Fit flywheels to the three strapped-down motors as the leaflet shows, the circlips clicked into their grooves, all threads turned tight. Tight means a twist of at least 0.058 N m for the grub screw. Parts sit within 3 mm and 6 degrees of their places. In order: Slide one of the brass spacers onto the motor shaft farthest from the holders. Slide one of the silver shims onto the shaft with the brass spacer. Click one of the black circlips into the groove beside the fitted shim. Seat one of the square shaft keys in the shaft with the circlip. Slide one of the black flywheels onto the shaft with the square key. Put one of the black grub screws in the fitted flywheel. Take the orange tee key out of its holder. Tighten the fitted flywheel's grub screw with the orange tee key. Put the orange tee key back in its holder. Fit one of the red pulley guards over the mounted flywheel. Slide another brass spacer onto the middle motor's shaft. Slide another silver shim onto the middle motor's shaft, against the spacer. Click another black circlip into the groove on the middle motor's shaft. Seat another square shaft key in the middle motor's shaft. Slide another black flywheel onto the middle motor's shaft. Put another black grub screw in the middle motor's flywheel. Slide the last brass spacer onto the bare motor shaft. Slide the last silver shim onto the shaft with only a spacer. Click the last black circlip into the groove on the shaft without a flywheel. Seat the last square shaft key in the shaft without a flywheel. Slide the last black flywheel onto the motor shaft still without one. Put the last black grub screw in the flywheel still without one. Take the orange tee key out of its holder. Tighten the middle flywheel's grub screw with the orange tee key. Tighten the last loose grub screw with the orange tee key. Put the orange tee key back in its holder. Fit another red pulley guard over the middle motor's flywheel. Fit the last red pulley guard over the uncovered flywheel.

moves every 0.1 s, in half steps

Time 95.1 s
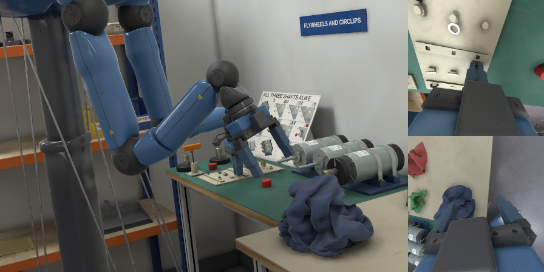C511 R532579556541590483423524440094e447571590 L519637768500600500543500410006e460572714

hold
L502480500502500498500
L506460494506500494500
L525446471508502490500
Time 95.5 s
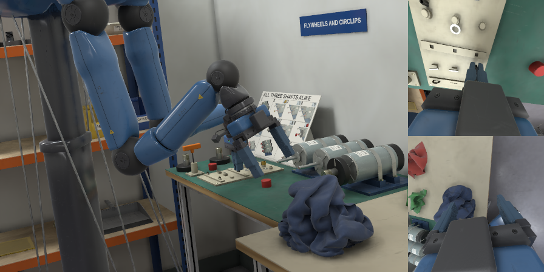C511 R532579556541590483423524440094e447571590 L521631766503600503543501410006e459572713

L548442446510506486500
L566446426510510486500
L575456413506510486500
L579462407500508488500
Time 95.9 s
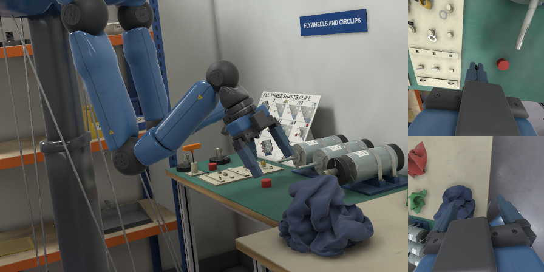C511 R532579556541590483423524440094e447571590 L536620749514599508537503407006e457573708

L579464405498506488500
L579466405496504490500
L579468405496502490500
L579468403494500492500
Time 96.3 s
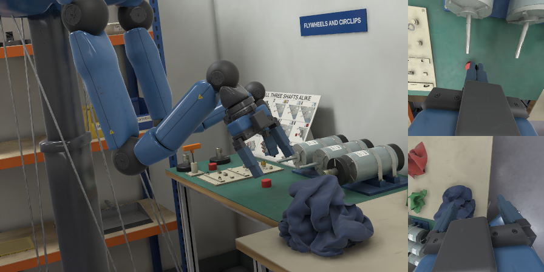C511 R532579556541590483423524440094e447571590 L553612728522597506535498406006e463572707

L581468403492498494500
L581470403492496496500
L579472403492496496500
L577472403492494500500
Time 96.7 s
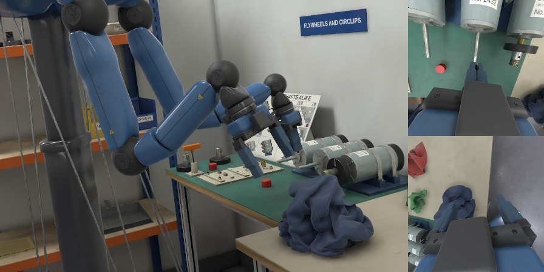C511 R532579556541590483423524440094e447571590 L571606707524597501537492408006e477569705

L577474403492494504500
L575478403494496508500
L569486410494498512500
L554500430499498520500
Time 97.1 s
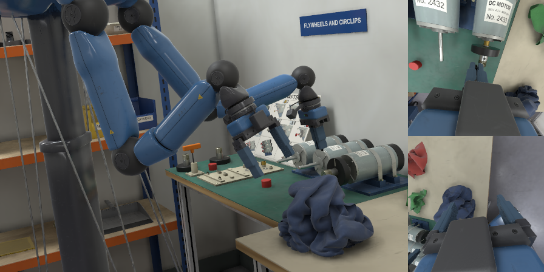C511 R532579556541590483423524440094e447571590 L586602686515599498541492409006e497559698

L534514451501498524500
L517520473501500522500
L504518492501500516500
L498514500500498508500
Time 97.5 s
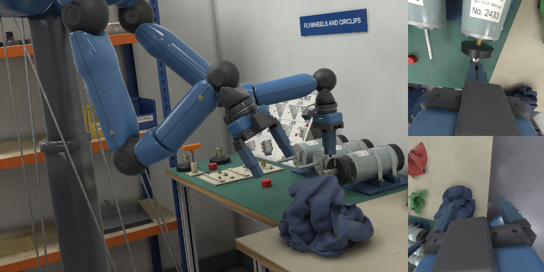C511 R532579556541590483423524440094e447571590 L590607681500600500542500409006e510549694

L498512502
L498508500
L498506500
hold
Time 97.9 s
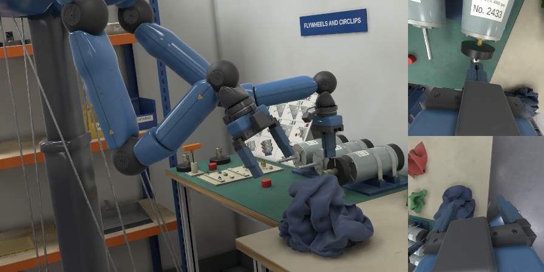C511 R532579556541590483423524440094e447571590 L589609681500600500543500410006e510549694

hold
hold
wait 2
L500514500
L502528500
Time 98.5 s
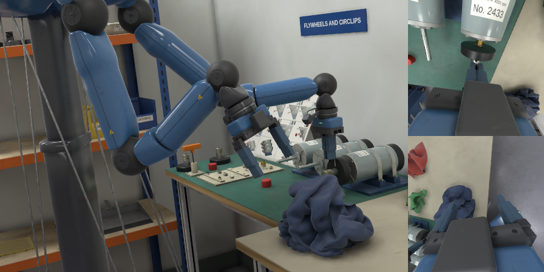C511 R532579556541590483423524440094e447571590 L589611681500600500543500410006e510548694

L502528500
L502522500
L500516500
L498512500
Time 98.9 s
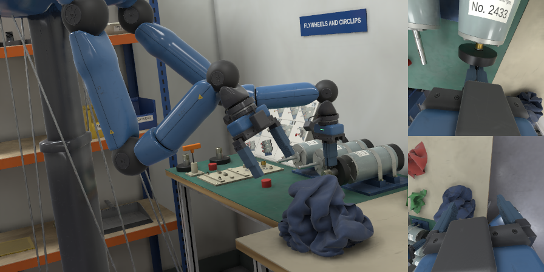C511 R532579556541590483423524440094e447571590 L590616681500600500543500410006e511548694

L498510500
L500510500
hold
hold
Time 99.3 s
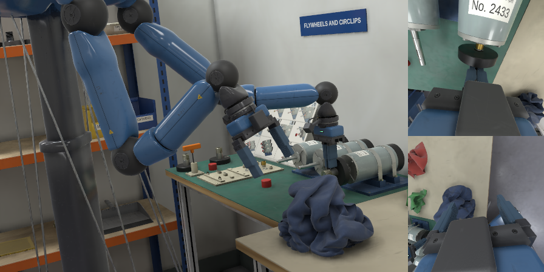C511 R532579556541590483423524440094e447571590 L590617681500600500543500410006e512547694

hold
L500502500
L500500500500500500510
hold
hold
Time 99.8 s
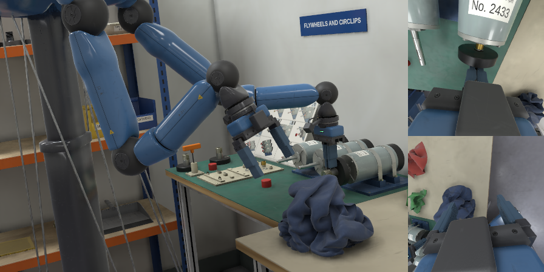C511 R532579556541590483423524440094e447571590 L590617681500600500543500410006e511548694

hold
hold
hold
hold
hold
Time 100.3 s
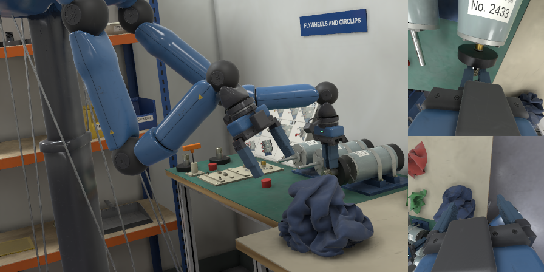C511 R532579556541590483423524440094e447571590 L590617681500600500543500410016e511548694

R498494500 L498494500
R500482500e500482500 L500482500e500484498
R500466500e500466500 L500466500e500464498
R500454500e502458500 L500454500e500458500
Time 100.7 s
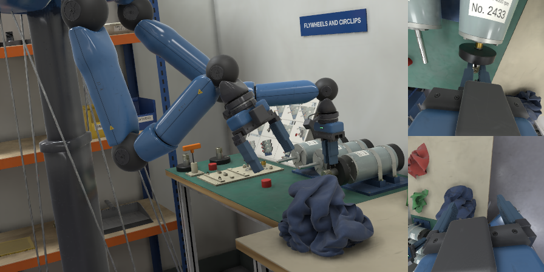C511 R532575556541590483423524440094e447568590 L590612681500600500543500410016e511544694

R498450500e506458498 L498450500e498462500
R498454500e504460498 L498454500e500462500
R500460500e500460500 L500460500e500460500
R500464500e498460500 L500464500e500458500
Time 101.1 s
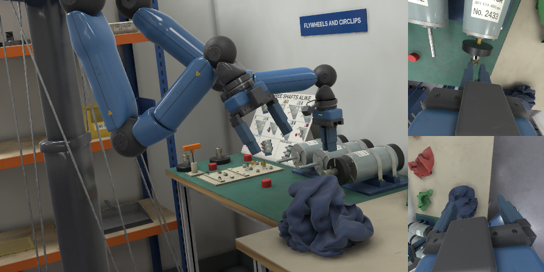C511 R532565556541590483423524440094e448558590 L590602681500600500543500410016e511535694

R500476500e492462502 L500474500e502460498
R500490500
hold
hold
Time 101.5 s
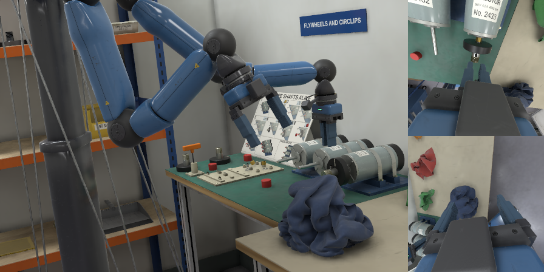C511 R532562556540590484423524440094e447554590 L589599681500600500543500410016e511530694

hold
hold
L478498513500496500500
L453498530500492500500
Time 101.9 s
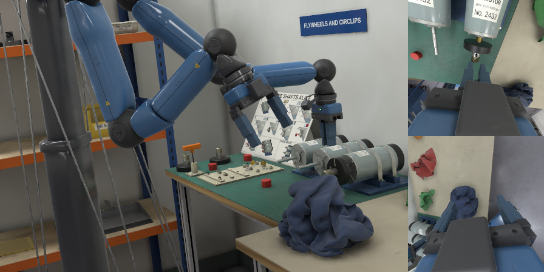C511 R532562556541590484423524440094e447554590 L588599682500600500544500410016e509532694

L428498548500486500500
L408498563500478500540
L400498573500474500540
L400498575500470500540
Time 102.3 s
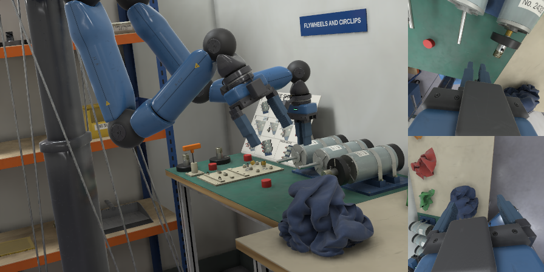C511 R532562556541590484423524440094e447554590 L569599695501600500557499418016e490546701

L403498577502468502540
L403500581502466502540
L405500581500464502540
L405498583500462502540
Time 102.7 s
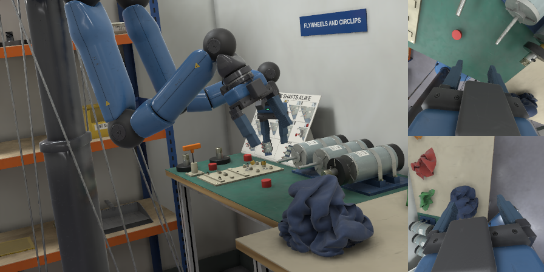C511 R532562556541590484423524440094e447554590 L548598713500600500576500435068e469553705

L407498587500460500526
L409498589500458500500
L411498589502458502500
L413500591502460502500
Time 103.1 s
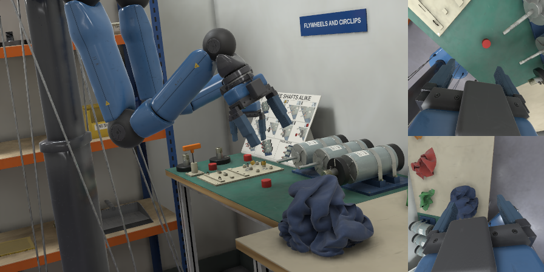C511 R532561556541590484423524440094e447554590 L528598732501600500592499462094e454555705

R500500500 L415500593502460502500
L417498595502458502500
L417498597500460502500
L417500599500460500500
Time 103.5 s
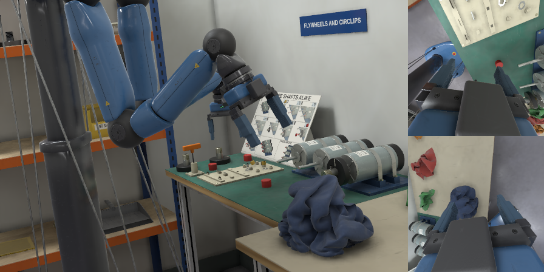C511 R532562556541590484423524440094e447554590 L509597753500600499600500491094e449556704

L421500601502462500500
L423502603502464502500
L427502602502464502500
L430502606502466502500
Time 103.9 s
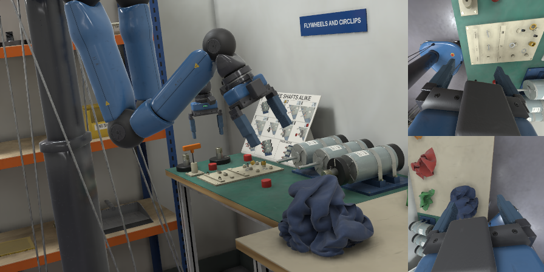C511 R532562556541590484423524440094e447554590 L493598775501600499598499520094e452555708

L434506606502470502500
L439512602502474502500
L451518588502480502500
L462522569500484502500
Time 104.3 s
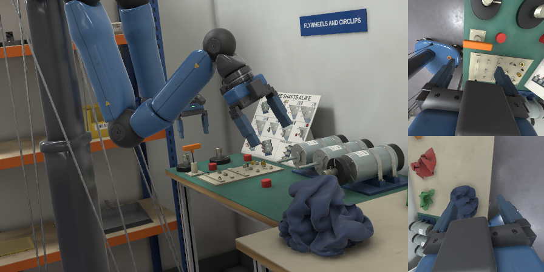C511 R532562556541590484423524440094e447554590 L480601796501600500592500539094e455554721

L477524545500490502500
L491526522502494500500
L498522508
L500514502
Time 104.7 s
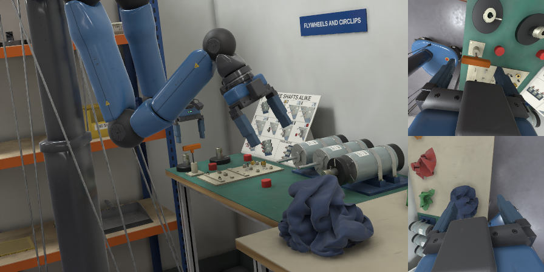C511 R532562556541590483423524440094e447554590 L477606802500600500590500544094e455553726

L500508500
L498506500
hold
L500500500
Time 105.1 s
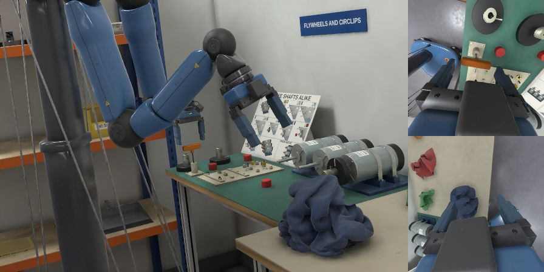C511 R532562556541590483423524440094e447554590 L477608803500600500590500544094e455553726

hold
hold
hold
L500514502498502500500
L500530502498502498500
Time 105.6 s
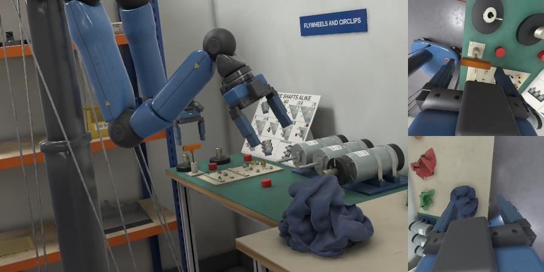C511 R532562556541590484423524440094e447554590 L477609803500600499590500543094e455553726

L500536502
L500532500
L500522500
L500514498
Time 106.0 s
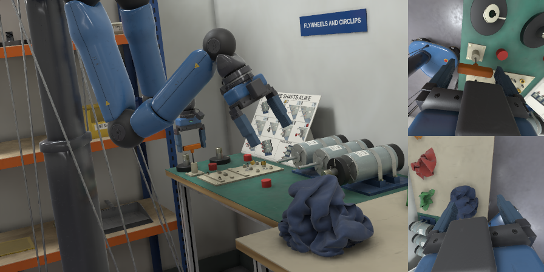C511 R532562556541590483423524440094e447554590 L477616803501600499590499543094e455552726

hold
L500502500
L500500500500500500460
L498500500500500500460
L498500500500500500460
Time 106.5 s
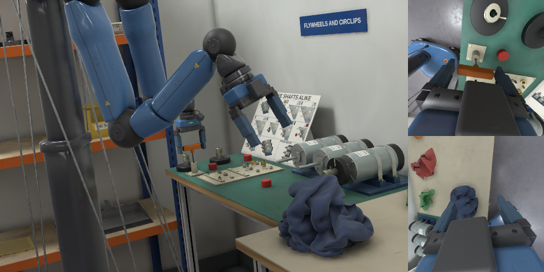C511 R532562556541590483423524440094e447554590 L477617803501600499590499543094e455553726

L500498500
hold
L500500500500500500460
L500500500500500500460
L500500500500500500490
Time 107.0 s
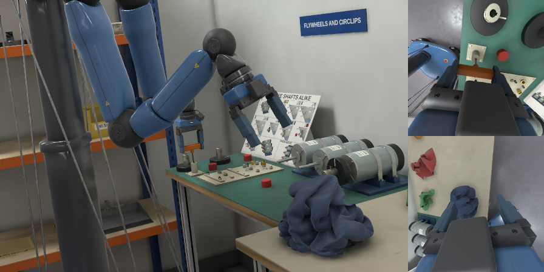C511 R532562556541590483423524440094e447554590 L477617803501600499590500543075e455552726

L500500500500500500490
L500500500500500500490
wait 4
L500482500
L500466500
L500460500
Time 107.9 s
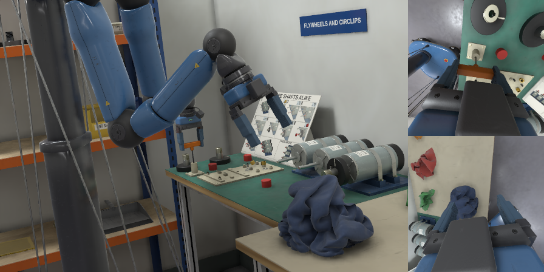C511 R532562556541590483423524440094e447554590 L477613803501600499590499543075e455553726

L500458500
L504452498504500498500
L514450490510498496500
L537454465514496494500
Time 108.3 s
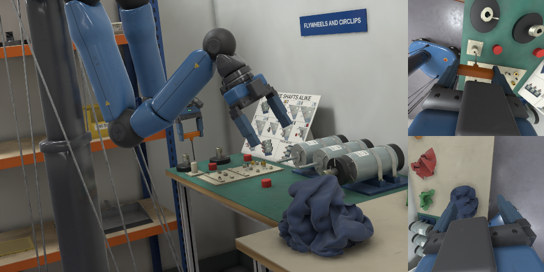C511 R532561556541590483423524440094e447554590 L478603802503600503590496543075e455553724

L560458440516496493500
L575464421512496492500
L583470413508494492500
L585476411504494490500
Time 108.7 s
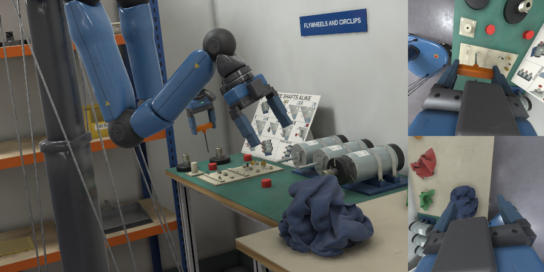C511 R532562556541590483423524440094e447554590 L494594786507599513588487546075e452555710

L585482411500492488500
L585484411498490488500
L585484411496490488500
L587484409494488488500
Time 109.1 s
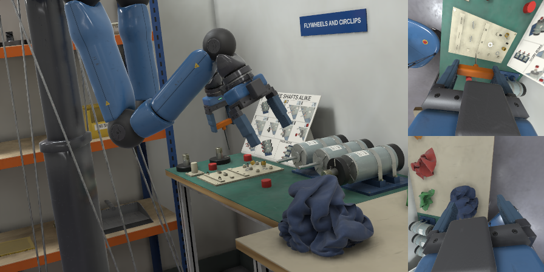C511 R532562556541590483423524440094e447554590 L513590766514598514583480552075e450556704

L587484407492486490500
L587484407490486490500
L587484407490484488500
L587486409490482488500
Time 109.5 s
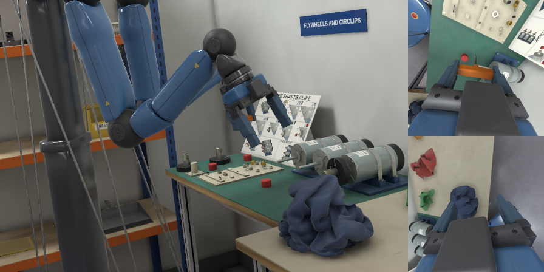C511 R532562556541590483423524440094e447554590 L532587745520597510575478563075e452556705

L587486407488482490500
L587486407486480492500
L587486407486480494500
L585486407486480498500
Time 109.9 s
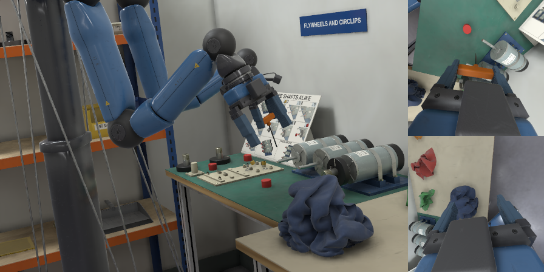C511 R532562556541590483423524440094e447554590 L550584725524597505563480575075e463555706

L585486407486478500500
L585488407488478502500
L585492405488480504500
L581494407490482508500
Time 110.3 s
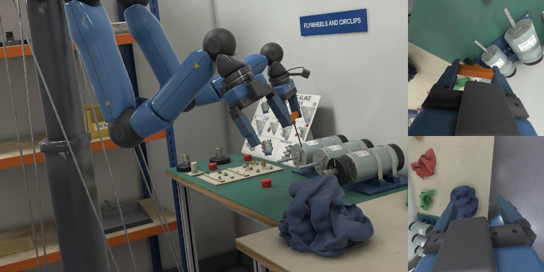C511 R532562556541590483423524440094e447554590 L569582704521598500550489586075e481550704

L575498413492486514500
L562508430497488520500
L546518446499490522500
L525522469501494520500
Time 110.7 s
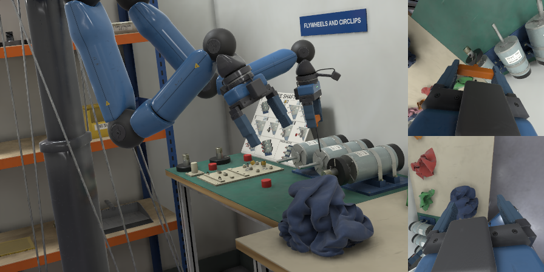C511 R532562556541590483423524440094e447554590 L582584688507600499542498591075e500540698

L510522488501496516500
L502516498
L498510500
L498508500
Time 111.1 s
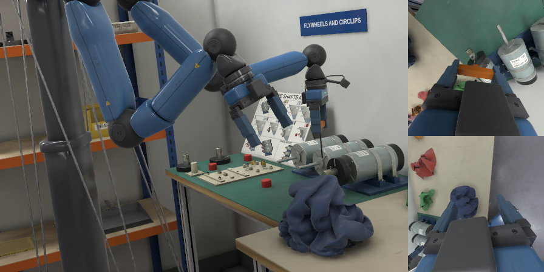C511 R532562556541590483423524440094e447554590 L584588687500600500541500591075e505536697

L498506500
L500502500
hold
hold
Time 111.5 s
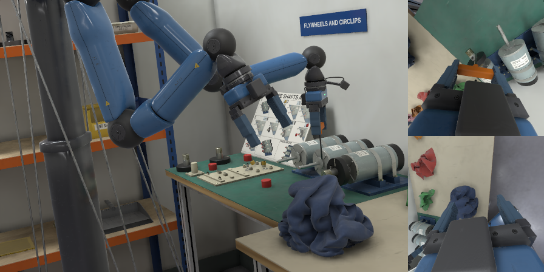C511 R532562556541590483423524440094e447554590 L584589687500600500541500591075e504536697

hold
hold
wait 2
L512502488
L525506477
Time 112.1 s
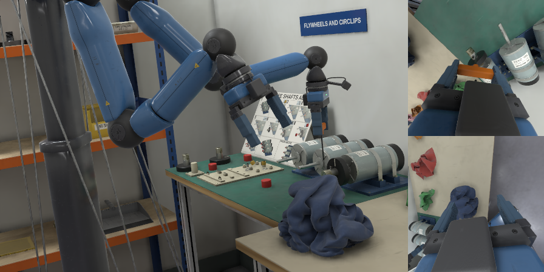C511 R532561556541590483423524440094e447554590 L585589685500600500541500591075e505535696

L527508475
L521508479
L512508488500500500500
L504510496
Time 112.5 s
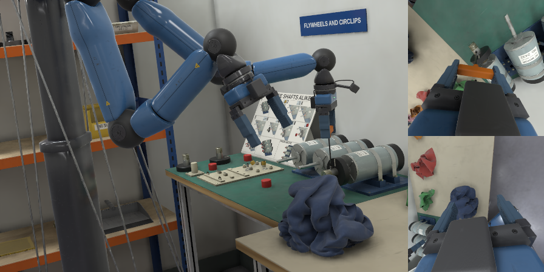C511 R532562556541590483423524440094e447554590 L589591681500600500541500591075e510531694

L500512500
L498510500
L498506500
hold
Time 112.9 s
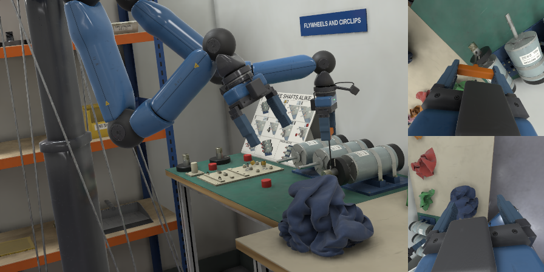C511 R532561556541590483423524440094e447554590 L589593681500600500541500591075e511531694

hold
L500506500500548500500
L500506502500596500500
L500508502500612500500
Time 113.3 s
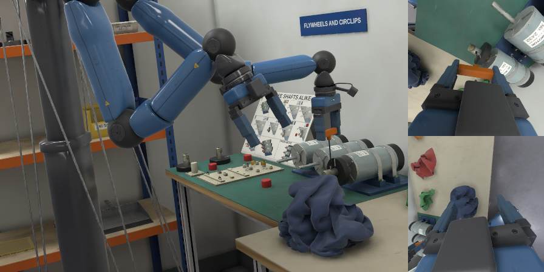C511 R532562556541590483423524440094e447554590 L589593681500600500578500563075e511531694

L500508500500614500500
L500508500500614500500
L500508500500614500500
L500508500500614500500
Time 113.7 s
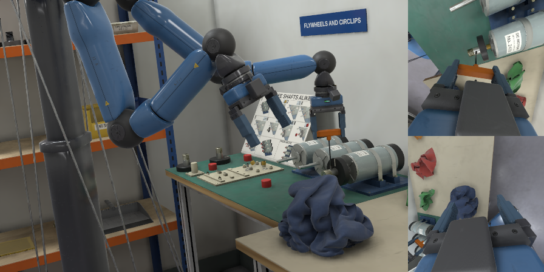C511 R532562556541590483423524440094e447554590 L589593681500600500598500481075e511530694

L502508500500616498500
L502508500500616498500
L502508500500614500500
L502508500500614500500
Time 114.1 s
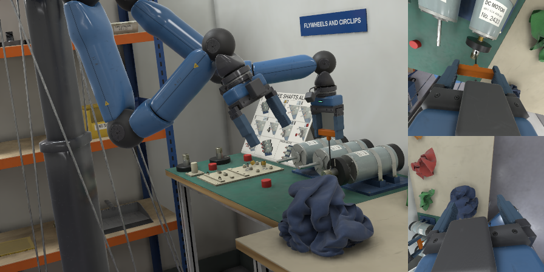C511 R532561556541590483423524440094e447554590 L590593681500600500548500412075e511530694

L500508500498614498500
L500508500498614498500
L500508498500614498500
L500508498500614500500
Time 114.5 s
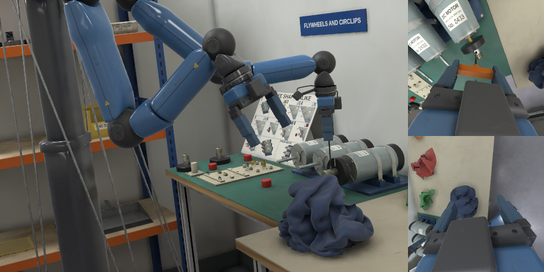C511 R532561556541590483423524440094e447554590 L590593681500600500464500407075e511531694

L500508498500616500500
L500508498498616500500
L500508498498614500500
L500508500498614500500
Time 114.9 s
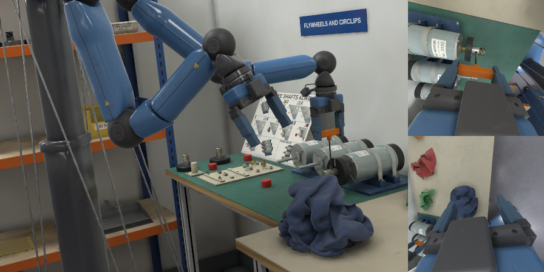C511 R532561556541590483423524440094e447554590 L590593681500600500405500468075e511530694

L498508500498614500500
L498508498500614500500
L498508498500614500500
L498508500498616500500
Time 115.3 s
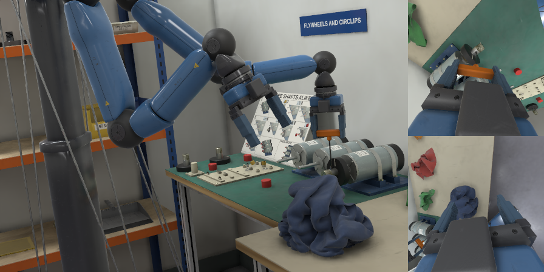C511 R532561556541590483423524440094e447554590 L590593681500600500415500553075e511530693

L498506500498614500500
L498506500500614500500
L498506500500606500500
L498504500500558500500
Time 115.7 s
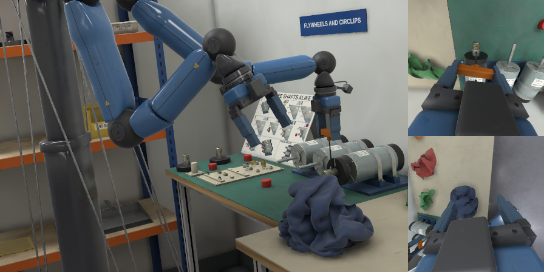C511 R532562556541590483423524440094e447554590 L589593681500600500477500597075e511531694

L498500500500508500500
L500496500498488500500
L500494500498480502500
L500494500500444502500
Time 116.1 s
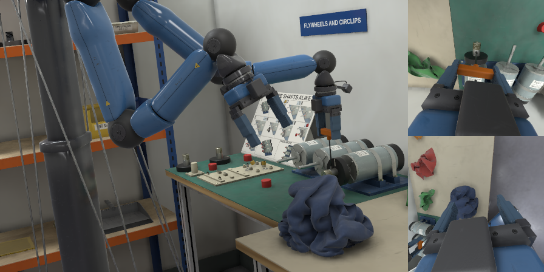C511 R532562556541590483423524440094e447554590 L590592681499600500464500593075e511531694

L498496500500406500500
L498498500500392500500
L500500500500388500500
L502500500500388500500
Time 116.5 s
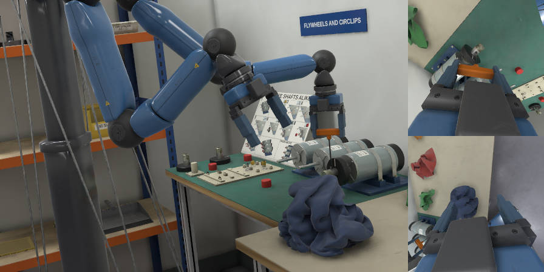C511 R532562556541590483423524440094e447554590 L590592681500600499407500536075e511531694

L500500500500388502500
L500498500500386502500
L500498500500388500500
L500500500500388500500
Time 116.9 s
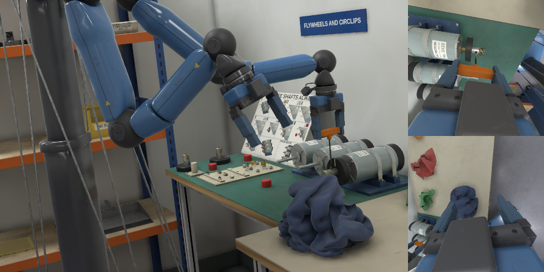C511 R532562556541590483423524440094e447554590 L590592681500600499412500452075e511531694

L498500500500388500500
L500498500500386500500
L500500500500388500500
L500500502500388500500
